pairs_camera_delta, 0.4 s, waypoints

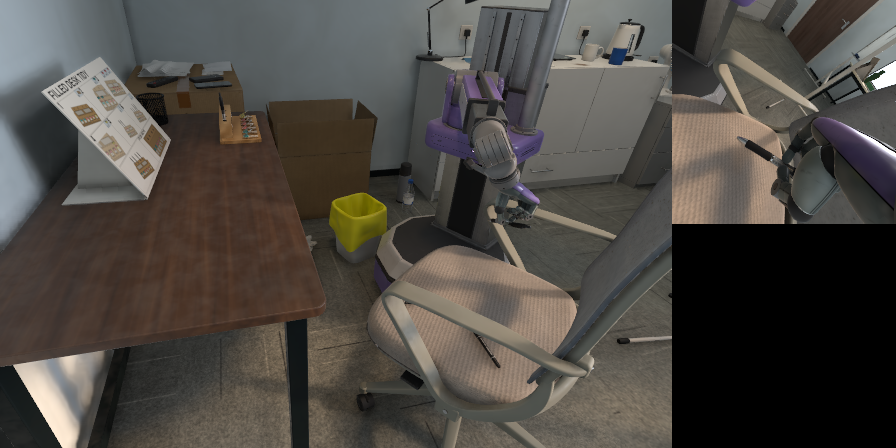R 435 6 1002, -4 93 37, 93 -10 36, 0, tips 18 37 104, 19 56 103, 7 32 70, -8 28 65, -17 31 57. Base. Camera 1229, 3 -85 -52

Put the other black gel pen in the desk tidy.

position x=-140 y=-19 z=-26 rotation rx=-11.9 ry=+12.9 rz=+1.0 thumb thumb_x=+1 thumb_y=+8 thumb_z=-6 index index_x=+2 index_y=-8 index_z=-5 middle middle_x=+0 middle_y=+0 middle_z=+0 ring ring_x=+0 ring_y=+0 ring_z=-1 little little_x=+1 little_y=+0 little_z=+2 | base forward=+0 left=+0 turn_left=+0.0
